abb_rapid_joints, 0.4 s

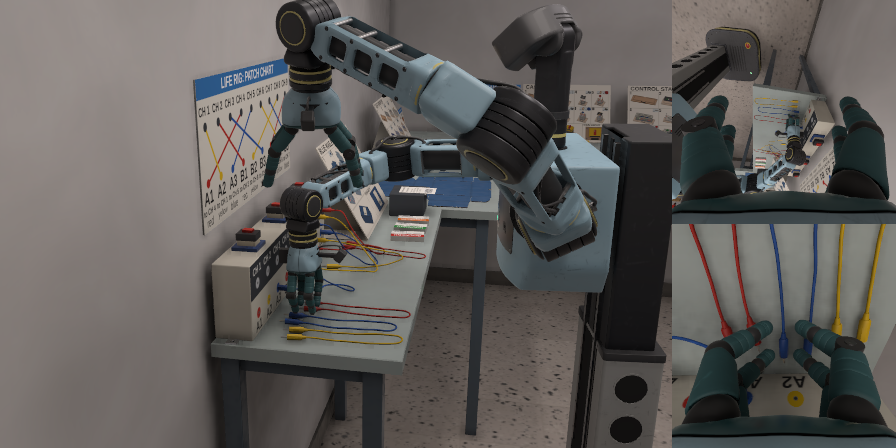R joints 86 25 -97 82 89 -82 -26, 512 -86 36, -3 0 -100, 11 99 0, 22, tips 18 -19 131, 19 19 131, -19 19 131, -19 -18 131. L joints 152 49 -123 82 -45 105 36, 439 274 403, 2 -21 -98, 100 8 0, 112, tips 19 66 131, 19 -66 131, -19 -66 131, -19 66 131. Torso joints 697. Base. Camera 289 1290 638, 11 -95 -29, -99 -11 -1
T_ROB_R: MoveAbsJ [86.4,24.9,-97.1,82.0,89.2,-81.5,-26.3], vmax, fine, tool0;
T_ROB_R: g_MoveTo 21.8;
T_ROB_R: Set_thumb [18.3,-19.0,130.8];
T_ROB_R: Set_index [18.6,19.0,131.1];
T_ROB_R: Set_middle [-18.6,18.6,131.1];
T_ROB_R: Set_ring [-18.6,-18.5,131.0];
T_ROB_L: MoveAbsJ [151.5,49.3,-122.8,82.1,-45.2,105.3,35.8], vmax, fine, tool0;
T_ROB_L: g_MoveTo 111.7;
T_ROB_L: Set_thumb [18.6,66.1,131.0];
T_ROB_L: Set_index [18.6,-66.1,131.1];
T_ROB_L: Set_middle [-18.6,-66.1,131.0];
T_ROB_L: Set_ring [-18.6,66.2,131.0];
Set_torso [697.4];
Set_base [0.0,0.0,0.0];

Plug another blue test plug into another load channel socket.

T_ROB_R: MoveAbsJ [85.2,24.8,-97.6,81.5,88.4,-80.4,-26.7], vmax, fine, tool0;
T_ROB_R: g_MoveTo 22.4;
T_ROB_R: Set_thumb [18.3,-19.1,130.8];
T_ROB_R: Set_index [18.6,19.4,131.4];
T_ROB_R: Set_middle [-18.6,18.5,131.1];
T_ROB_R: Set_ring [-18.6,-18.7,130.7];
